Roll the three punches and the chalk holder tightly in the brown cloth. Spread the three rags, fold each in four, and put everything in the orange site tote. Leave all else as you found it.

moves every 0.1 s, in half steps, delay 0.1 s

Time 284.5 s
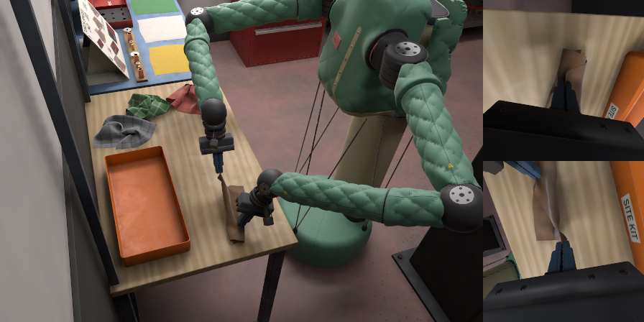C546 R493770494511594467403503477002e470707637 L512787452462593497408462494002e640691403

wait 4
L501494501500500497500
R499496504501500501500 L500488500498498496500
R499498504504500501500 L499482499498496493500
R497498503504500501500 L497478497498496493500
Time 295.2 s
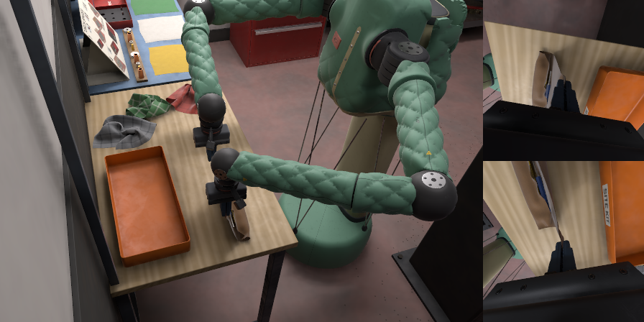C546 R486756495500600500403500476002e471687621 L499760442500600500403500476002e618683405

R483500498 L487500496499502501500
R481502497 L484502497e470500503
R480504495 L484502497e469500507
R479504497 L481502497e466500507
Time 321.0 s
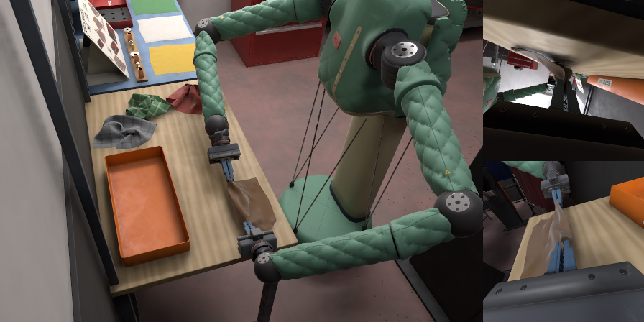C546 R503779492526534409404500473003e477732665 L516779447474535590404500473003e642698404

hold
hold
R504494504
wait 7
L501494501
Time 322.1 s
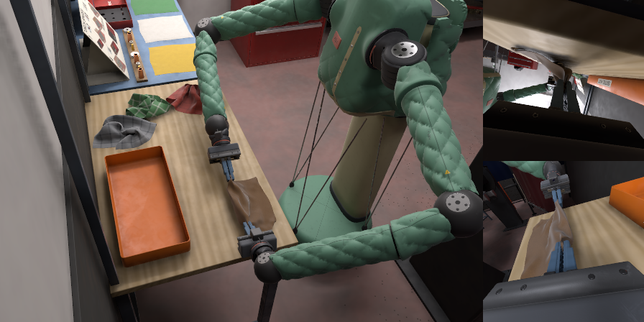C546 R503779492526534409404500473003e477732665 L516779447474535590404500473003e642698404

R503494503
R503492503 L500492500
R501488501 L500488500
R500486503501500501500 L499486501
R500484503 L499486501
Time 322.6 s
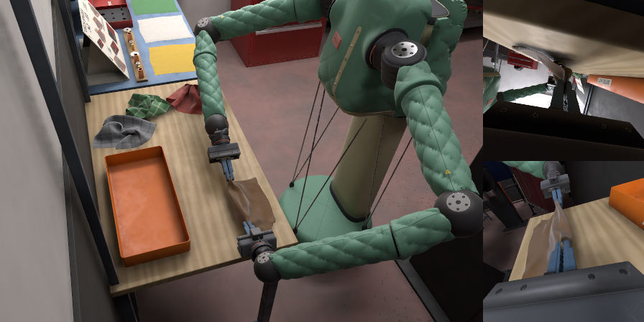C546 R503778492526534409404500473003e477731665 L516778446474535590404500473003e642698404

R500484503501502501500 L499484501499500499500
R500484500 L499484499
R500482500501500501500 L499484499497500500500
R501486501 L499484499
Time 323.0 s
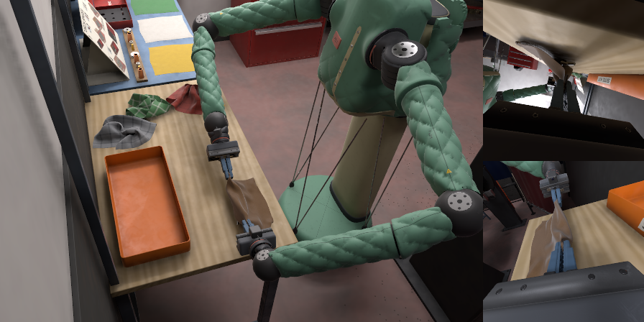C546 R502776492525535410404500473003e475726664 L515776446475536590404500473003e642697404

R500482503501500501500 L499482501
R500484503 L499484501
R500484503501500501500 L497484500
R500486503503500500500 L499484499499500499500
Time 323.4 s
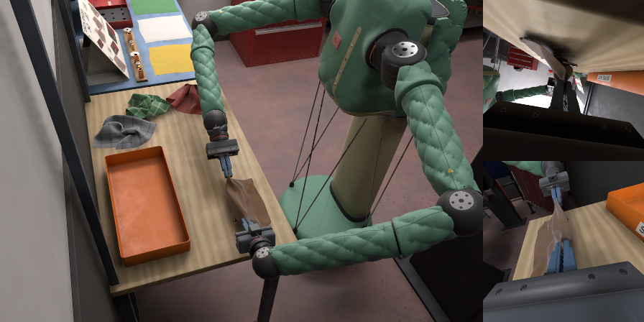C546 R501774492525536410404500473003e474724663 L515774446475536590404500473003e643696404

R500486503 L499484499
R503488503 L500488500
R503490503 L501492501
L501492501
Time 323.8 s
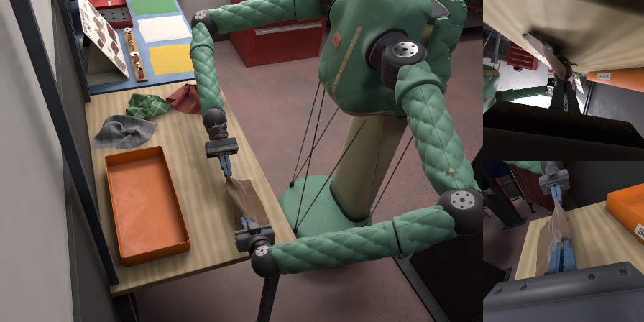C546 R501772491525537411404500473003e473722663 L514772446475537589404500473003e643696403

L501494501
hold
hold
hold
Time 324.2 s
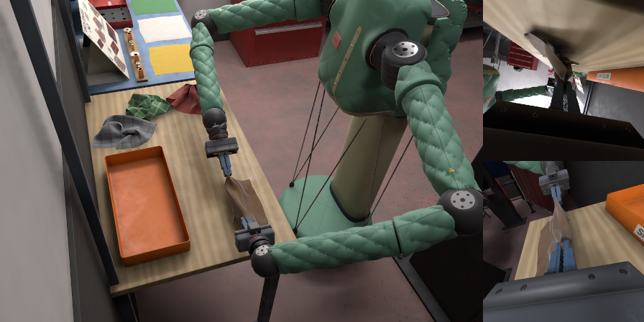C546 R501772491525537411404500473003e473722663 L514772446475537589404500473003e643696403

hold
hold
hold
hold
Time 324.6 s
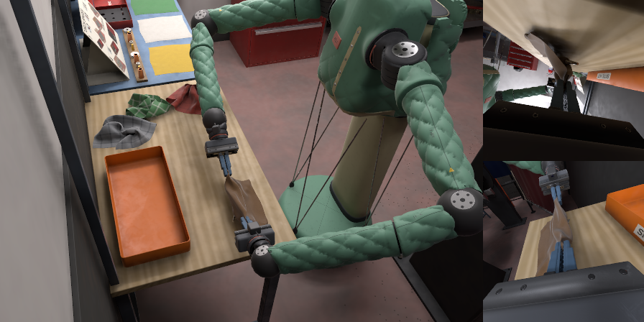C546 R501772491525537411404500473003e473722663 L514772446475537589404500473003e643696403

hold
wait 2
R503498503 L501498501
R502500504501500501500 L501500501497502500500
R502504504 L500504500
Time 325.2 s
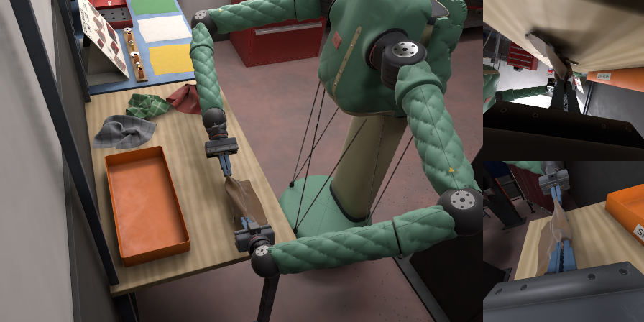C546 R500772491525537411404500473003e473722663 L514772446475537589404500473003e643696403

R500506503503502503500 L499506501497500500500
R500510503504502501500 L499510501497500500500
R501508501504500501500 L500510500496500499500
R503512503 L500512500496500499500
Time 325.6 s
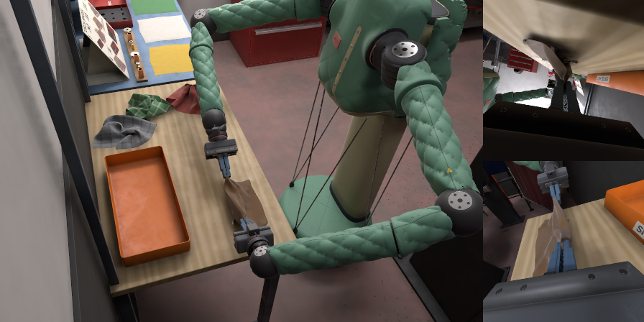C546 R500774491524540412404500473003e473721662 L513774446475539589404500473003e642696404

R500510503503500503500 L499510501496500499500
R499512504504500501500 L499512501496500499500
R500512503504500501500 L499512501496500499500
R503514503504500501500 L500512503496500499500
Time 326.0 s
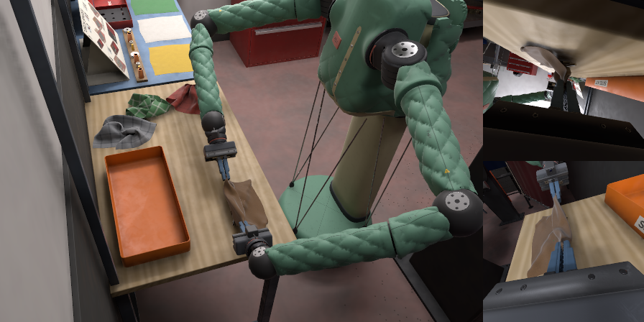C546 R499778491525542413404500473003e473721661 L513778445476542587404500473003e640697404

R503510503 L501512501
R504512504504500501500 L501512501496500499500e473504500
R504512504504502501500 L501512501494500500500
R504510501504502501500 L501510501494500500500
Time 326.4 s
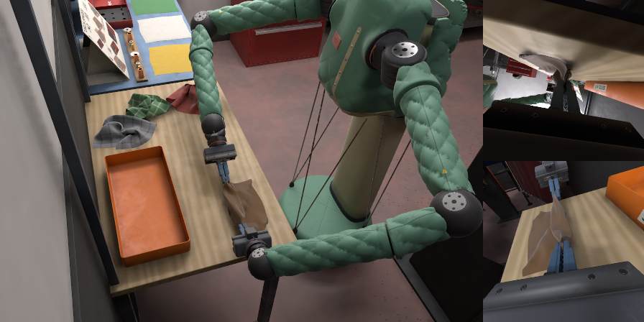C546 R499781491524545414404500473003e473722660 L513781445476544586404500473003e639697404

R504512501504500501500e500500482 L503514503496500499500
R506514503506500503500e500500482 L503514503494500497500
R503512503e500502482 L501512501494500497500
R503512503504500501500e502510486 L500512503496500499500
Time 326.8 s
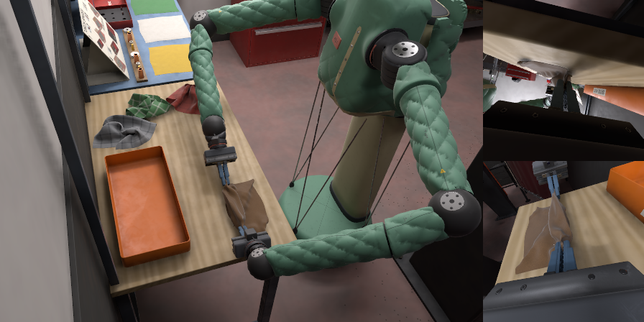C546 R499784491523548415404500473003e472720658 L513785445477548585404500473003e638697404

R503510503504500501500e502508483 L500510503496500499500
R504506501 L502506504
R504504501501500501500 L502504504497500500500
R503500503501500501500 L502502504497500500500
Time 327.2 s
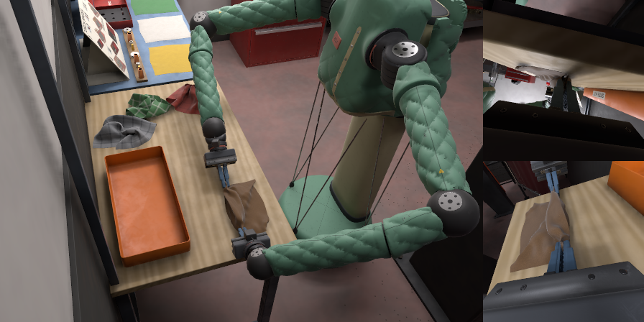C546 R499787491523550416404500473003e472720657 L513787446477549584404500474003e637697404

L501502501
hold
R506496503
hold
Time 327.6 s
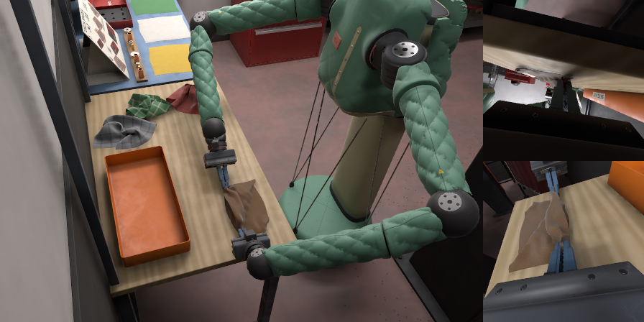C546 R499787491523550417404500473003e472720657 L513787445477550583404500474003e637698404

hold
hold
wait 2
R503496503500500500521 L500496503500500500520
hold
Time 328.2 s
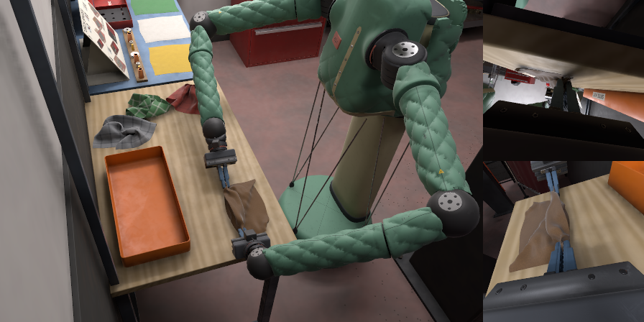C546 R499787491523550417404500473003e472720657 L513787446477550583404500474003e637697404

hold
hold
hold
hold
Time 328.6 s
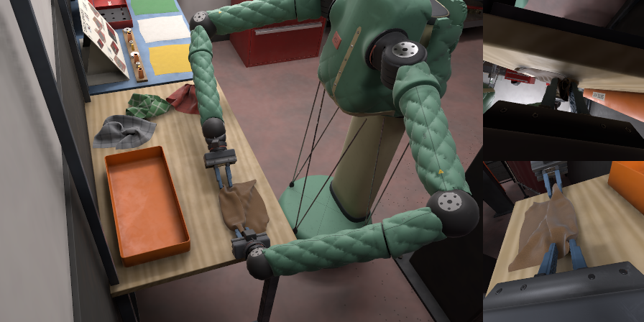C546 R499787491523550417404500473024e472720657 L513787446477550583404500474023e637698404

hold
hold
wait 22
R503496505 L503494500
R503494508 L504492496
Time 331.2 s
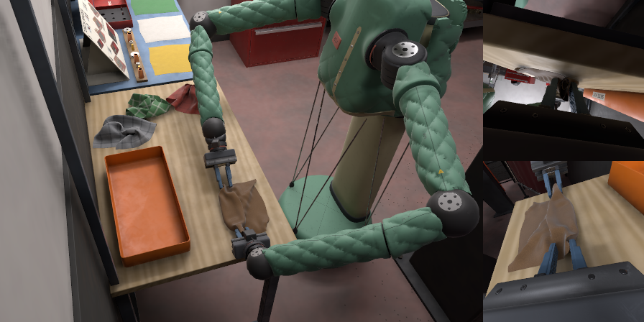C546 R499787491523550417404500473024e472720657 L513787446477550583404500474023e637698404

R501490514 L505490491
R500486518 L506488487
R498484520 L506486484
R498484523 L506484481
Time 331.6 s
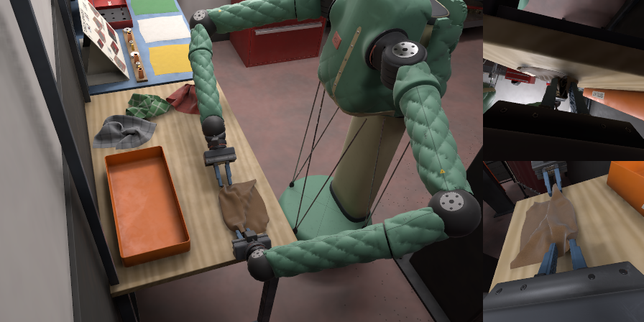C546 R499786493523550417404500473024e472719659 L513786444477550583404500474023e638697404

R498484523 L506484481
R498484523 L508484483
R498484520 L508484485
R498486520 L508486485
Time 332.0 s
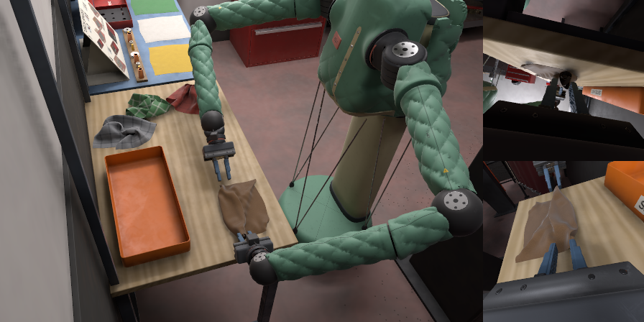C546 R497784497523550417404500473024e472718664 L514784439477550583404500473023e640696404

R501488514 L504488490
R502492510 L503492494
R502494507 L501494499
hold
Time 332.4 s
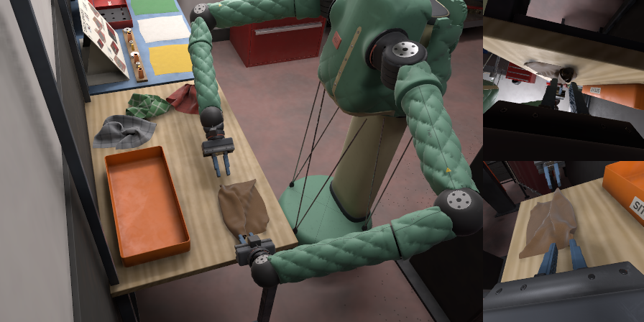C546 R497782500523550417404500473024e472717666 L515782437477550583404500474023e641696403

hold
hold
R506494503504500501524e496492483 L503492503496500499524
R509492502509500502500e492474476 L504488501491498498500
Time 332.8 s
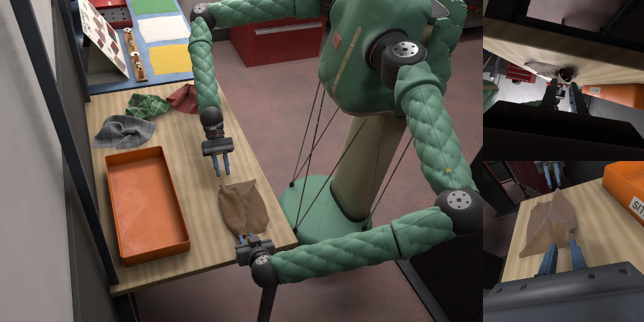C546 R497782500523550417404500473024e472717667 L515782436477550583404500474023e641696403

R513486504516498506500 L506482503483498495500
R517484505523498507500 L510480504477496493500
R520482505527498508500 L510476507473496492500
R523484504530496508500 L513480509470496492500
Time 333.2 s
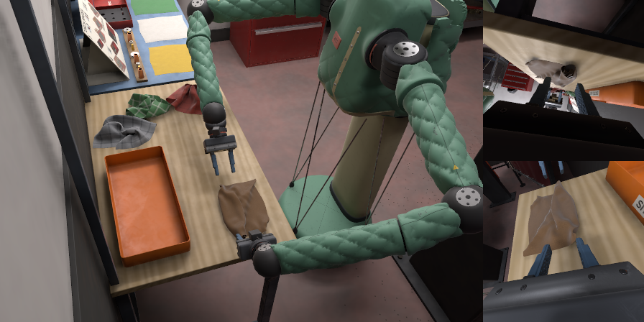C546 R499779501522562424404500472048e470708663 L517779436477562575404500471047e645693403

R521490503532496510500 L512486511468498490500
R523494502532498510500 L513492512470498489500
R524498503532498510500e496446429 L514498515470498489500
R528500501532500510500e500448422 L517500520468500490500e489488498
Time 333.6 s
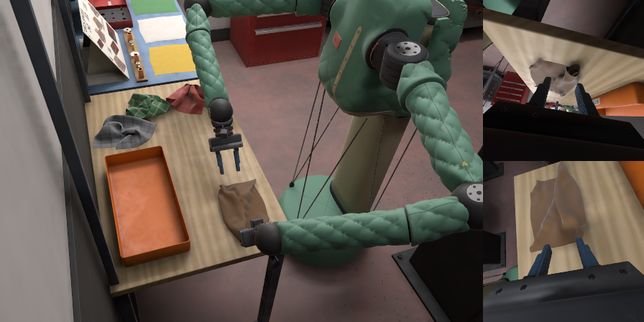C546 R503778501519578440405500470048e468696653 L519777438481578560405500470047e649690403

R531502501530500511500e503454419 L518500525468500490500e484490499
R534502498530500511500e507458415 L518500527468500490500e480492498
R534502498532500510500 L519502530468500490500e474494499
R532502497532500510500 L517500532468500490500
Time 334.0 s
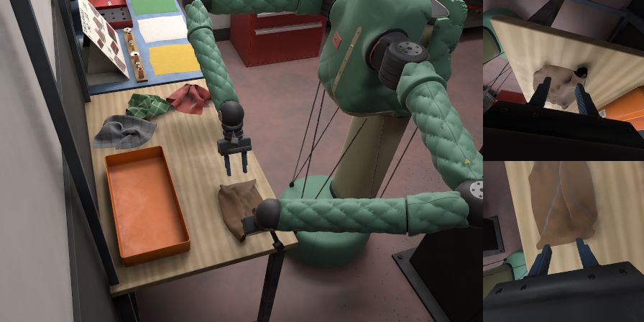C546 R509779500513590459405500470048e468685638 L522778443487591540405500469047e649687403

R530500497532500510500 L516502530470500489500
R528502498530500511500 L513502528470500489500
R524500500529500510500 L510502522473500492500
R520504502525500509500 L508504518474502493500
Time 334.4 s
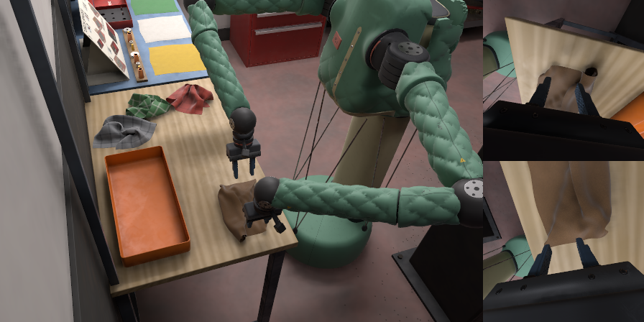C546 R515780499506598480405500470048e471677622 L525779448494598520405500469047e645686403

R514512502520500507500 L508514515480502493500
R514522502516500506500 L505522515484500494500
R510528501513500504500 L505530512487500496500
R510528501511500502500 L503532511487500496500
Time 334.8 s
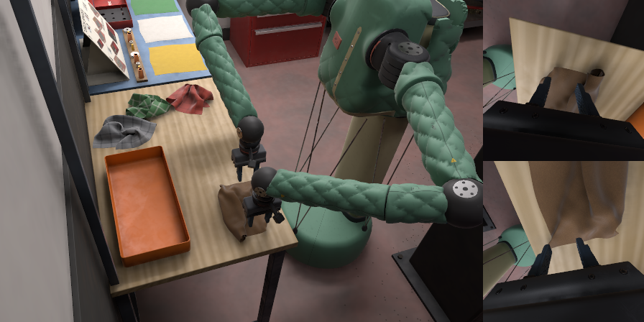C546 R518784499501600494405499470048e475674610 L526783451498600506405500469047e639686403

R507522501509500502500 L502526507490500496500
R503514503506500503500 L502516504
R502504504503500503500 L502506504497500500500
R503500503
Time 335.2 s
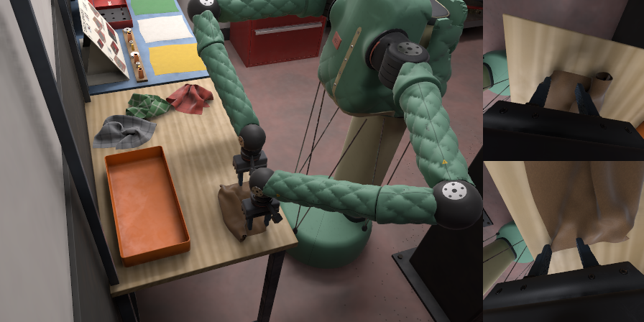C546 R519789499500600500405500470048e477676605 L526788451500600500405500469047e634688403

hold
hold
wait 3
R499498501
hold
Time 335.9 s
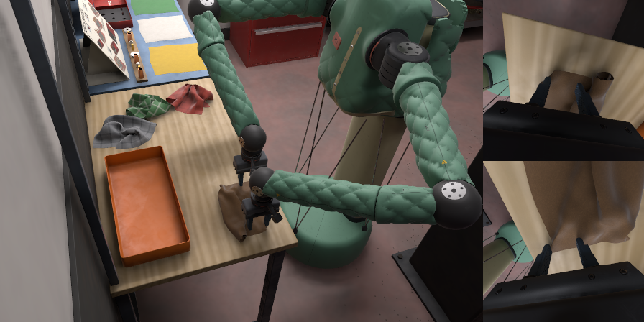C546 R519789499500600500405500470048e477676604 L526789452500600500405500469047e634688403

hold
hold
R503500503 L501500501
R503506503 L501506501
R501510501 L501512501
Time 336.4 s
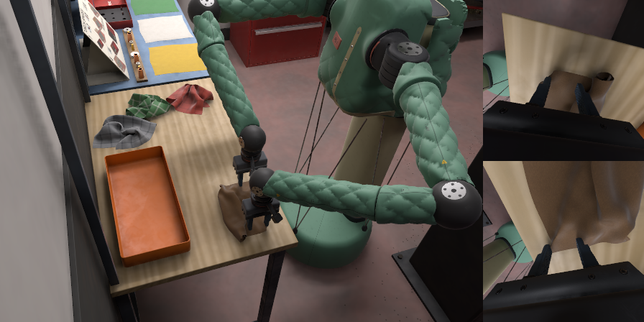C546 R519789499500600500405500470048e477677604 L526789452500600500405500469047e634688403

R500512503 L501514501
R500510503 L501510501
L503506503
L501504501
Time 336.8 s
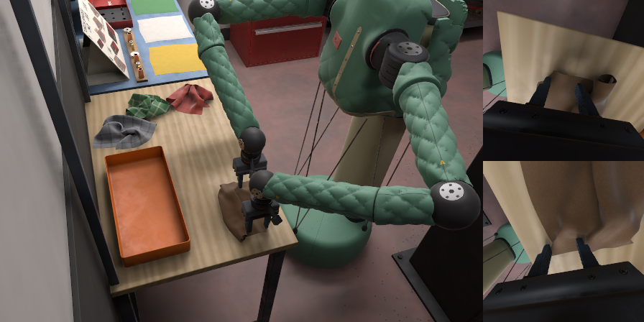C546 R519791499500600500405500470048e477678604 L526791452500600500405500469047e633689403

L501502501
hold
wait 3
R500504503500500500490 L501502501500500500490
R499502501500500500490 L499500501500500500490
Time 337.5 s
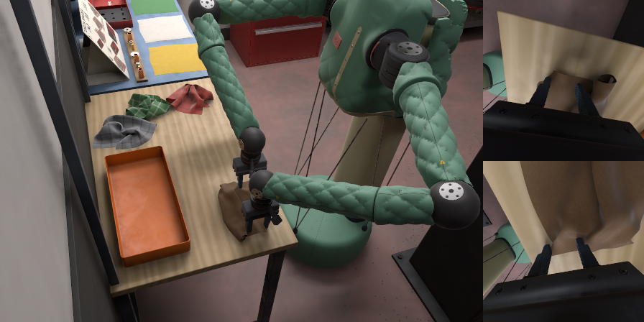C546 R519791499500600500405500470048e477678604 L526791452500600500405500470047e633689403

R494502500499500501490 L494500500499500501490
R492502500 L493500499
R492500500 L493500499499500501491
R494500500 L494500500
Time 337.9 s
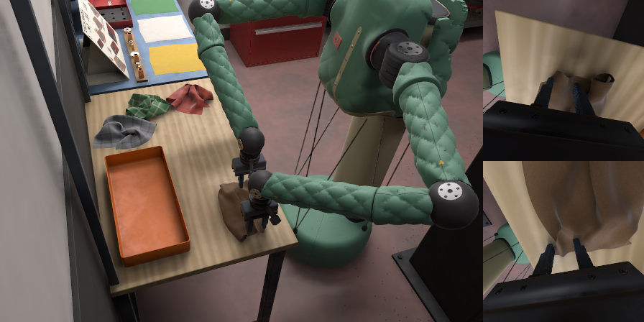C546 R518791498500600500405500470031e477679604 L525791451500600500405500470038e632689403

hold
hold
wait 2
L501500501500500500503
hold
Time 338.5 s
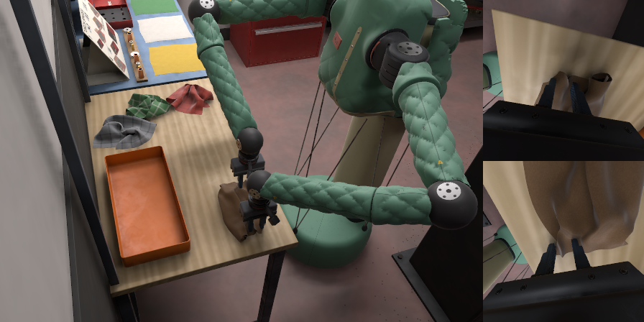C546 R517791498500600500405500470031e477679604 L525791451500600500405500470029e632689403

hold
hold
hold
R500502503500500500490 L499500501499500501490
R496502502500500500490 L496500502499500501490
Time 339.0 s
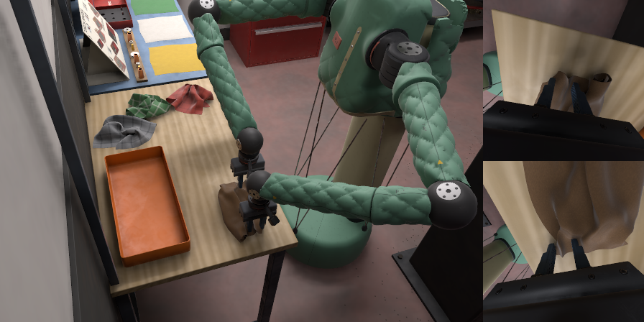C546 R517791498500600500405500470031e477679604 L524791451501600500405500470032e631689403

R493500502500500500490 L494500500500500500490
R492500500501500501493 L493500499
R492502500 L493500499500500500490
L494500500499500501490
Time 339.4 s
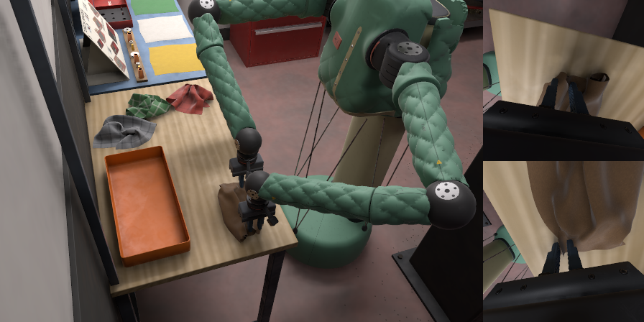C546 R516791498500600500405500470015e477679604 L523791451501600500405501469022e630689403

L499500501500500503490
hold
hold
hold
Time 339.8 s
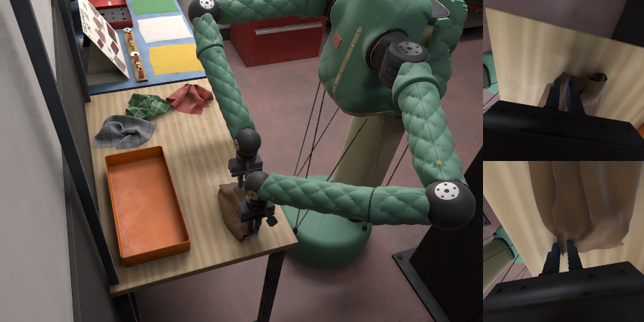C546 R515791498500600500405500470015e477679604 L523791450500600500405500469014e630689403

hold
L500500503499500499503
hold
hold
L501500501501500501497
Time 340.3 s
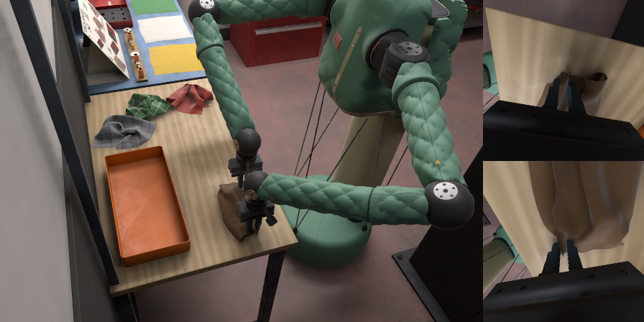C546 R515791498500600500405500470015e477679604 L523791451501600500405500469016e630689403

hold
hold
hold
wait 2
R499500501499500501493 L499500501497500500493
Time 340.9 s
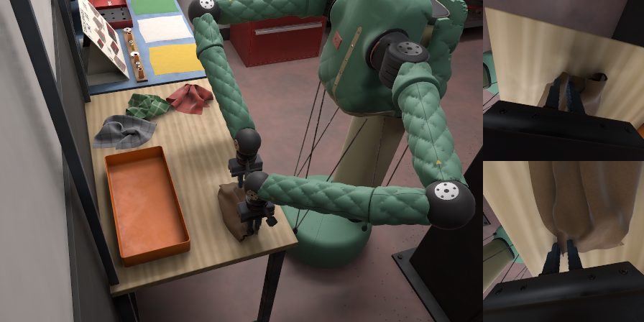C546 R515791498500600500405500470015e477679604 L523791450500600501405500469014e630689403

R496502502499500501493 L497500500497500500493
R493502499500500500493 L494500500
R492502500 L493500499
R494502500 L493500499
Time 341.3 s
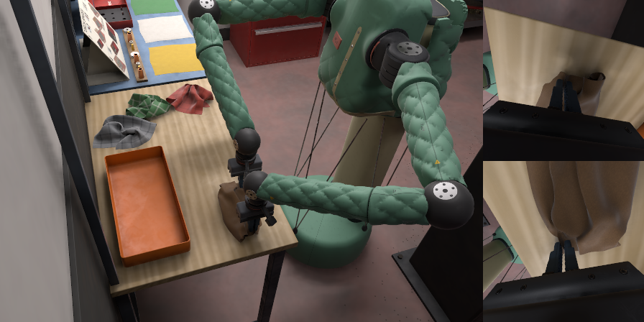C546 R514791497500600500405500470006e477679604 L522791450500600499405500469006e629689403

R496502502500500500495
hold
hold
hold
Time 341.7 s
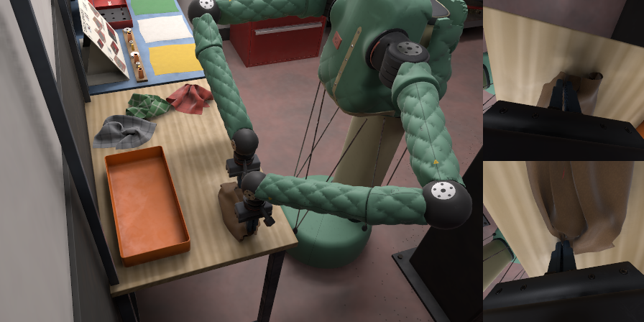C546 R513791497500600500405500470002e477679604 L521791450500600499405500469006e629689403

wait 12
R503498503 L500496503
R503494503 L500492503501500501500
R500486503 L500484503501502501495
R500478503 L501478501
R500472503 L501472501
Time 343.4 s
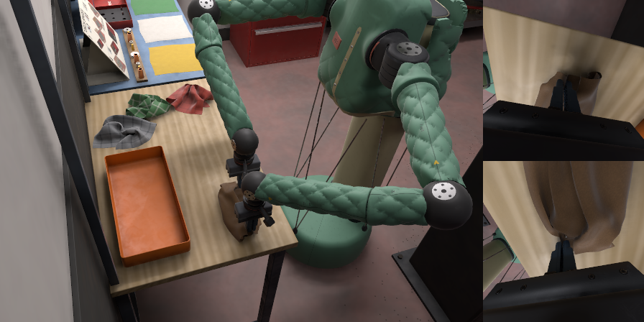C546 R513790497500600500405500470002e477678604 L521790450500600500405500470004e629689403

R499472501 L500474503
R494472500 L499474501
R493472499 L497476500
R493472499 L496476499
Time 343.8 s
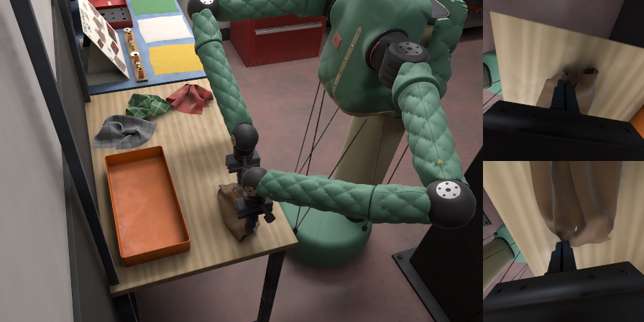C546 R512785497500600500405500470002e476676606 L520785450500600500405500470002e631688403

R493472499 L496478499
R492472500 L496478499
R492474500 L496478499
R490474499 L496478499
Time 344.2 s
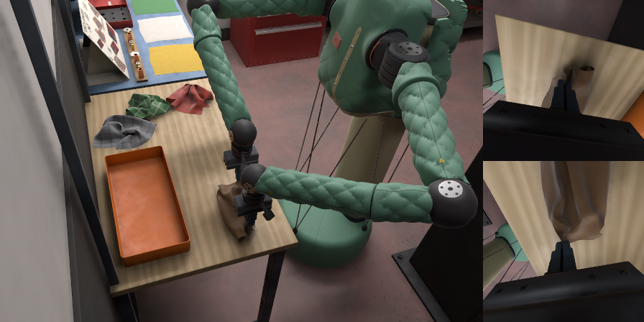C546 R510780496500600500405500470002e476673607 L519781449500600500405500470002e631687403

R490474499 L496478499
R489476498 L496480499
R490480499 L493480499
R489478498 L491480498
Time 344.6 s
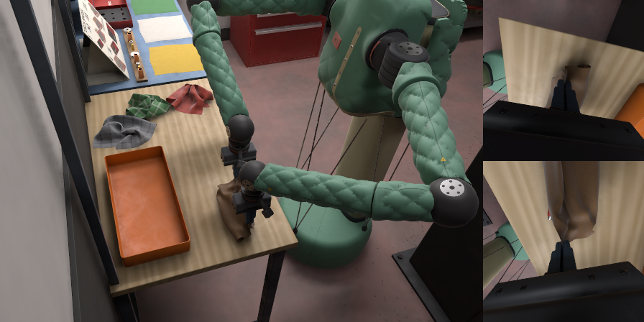C546 R508775495500600500405500470002e476670608 L518778448500600500405500470002e631686403

R486478498 L490480499
R484478497 L489478498
R484480497 L487478496e477492501
R481480497 L486478498
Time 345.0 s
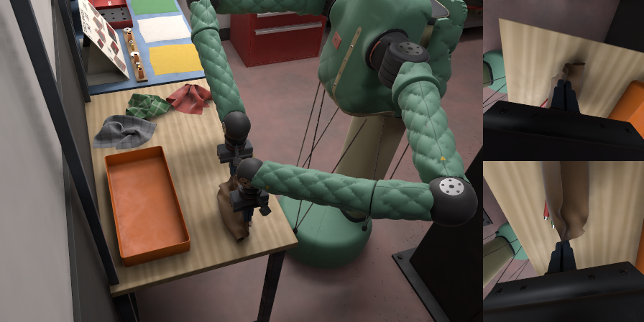C546 R505771494500600500405500470002e476669609 L516774447500600500405500470002e630685403

R480480495 L484478497
R480480495 L483480495
R480482495e504500490 L483482495
R477486496 L483484495
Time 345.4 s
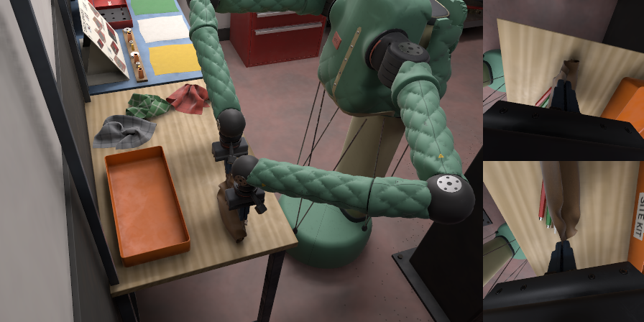C546 R501768493500600500405500470002e476668609 L512770446500600500405500470002e628684403

R478488494 L483488495
R480492495 L481492497
R480494495 L481494497
R477496496 L481494497
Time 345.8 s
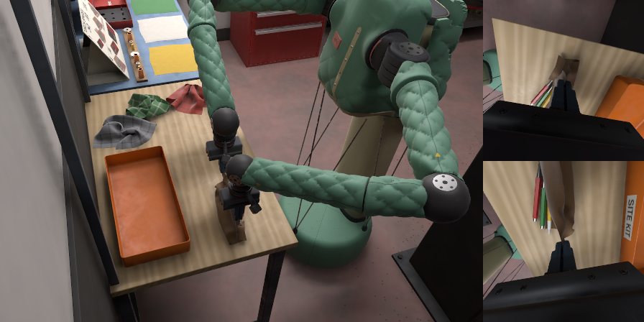C546 R496766491500600500405500470002e476666609 L508768444500600500405500470002e625683404

R478496494 L483494495
R478496494499500501500 L483496495
R479496497 L483496498
R477496496 L480496498
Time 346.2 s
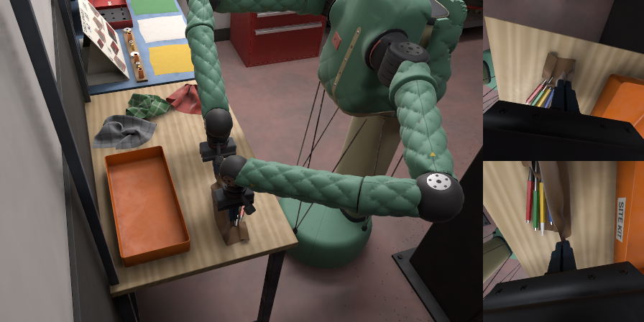C546 R491766490500600500405500470002e476667609 L504768443500600500405500470002e621683404

R477496496 L480496495
R478498494 L483498495
R480498495 L484496497e472498504
R486498498 L487496499
